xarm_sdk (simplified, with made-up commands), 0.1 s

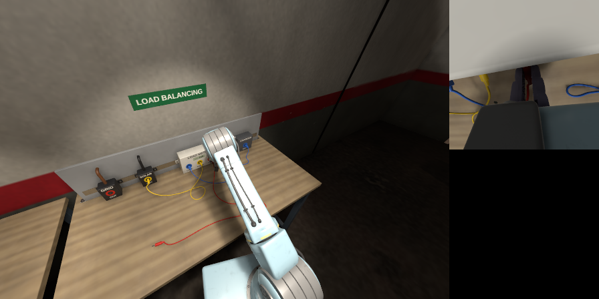R 744 97 59, 42 12 -90, 28 -96 0, 11. Base. Camera 23 166 745, 75 -17 -64, -22 -98 0
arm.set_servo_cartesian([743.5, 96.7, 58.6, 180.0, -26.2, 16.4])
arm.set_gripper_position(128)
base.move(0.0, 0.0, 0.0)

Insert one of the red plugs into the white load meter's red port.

arm.set_servo_cartesian([748.3, 98.3, 58.6, 180.0, -26.4, 16.4])
arm.set_gripper_position(0)
base.move(-0.1, 0.2, 0.0)
